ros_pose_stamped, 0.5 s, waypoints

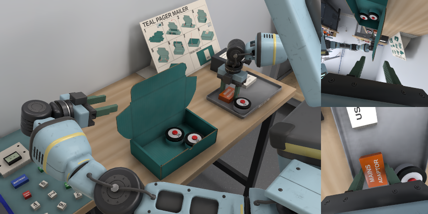R 570 -344 17, 0 -1 -100, -100 -8 0, 51. L 625 234 255, -9 -96 -25, 100 -9 -2, 50. Base. Camera 0 658 824, 55 -56 -62, -71 -70 1
right_pose: {position: {x: 0.5696, y: -0.3441, z: 0.0173}, orientation: {x: 0.735, y: -0.678, z: 0.002, w: 0.004}}
right_gripper: {position: 0.0510}
left_pose: {position: {x: 0.6246, y: 0.2343, z: 0.2546}, orientation: {x: 0.579, y: 0.540, z: -0.455, w: 0.407}}
left_gripper: {position: 0.0505}
base: {forward: 0.0000, left: 0.0000, turn_left: 0.000}

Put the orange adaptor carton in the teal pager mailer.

right_pose: {position: {x: 0.5587, y: -0.3143, z: 0.1053}, orientation: {x: 0.729, y: -0.684, z: 0.001, w: 0.004}}
right_gripper: {position: 0.0463}
left_pose: {position: {x: 0.6244, y: 0.2341, z: 0.2545}, orientation: {x: 0.579, y: 0.540, z: -0.455, w: 0.407}}
